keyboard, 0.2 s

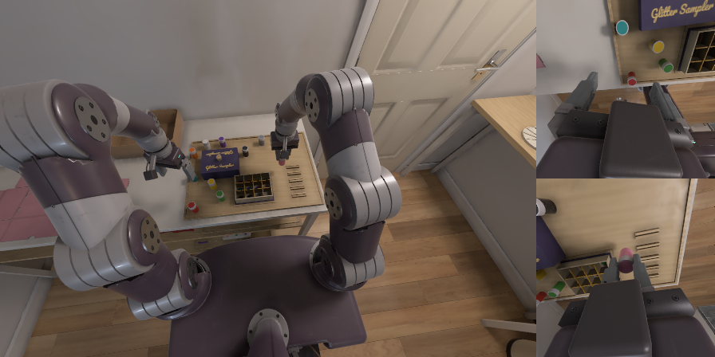R 57 621 479, -1 100 4, 99 0 11, 27. L -309 567 359, -1 100 0, 98 1 -17, 94. Base. Camera 745, 0 86 52, 100 0 0

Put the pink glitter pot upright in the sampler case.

R> a27 r5 s37 x4
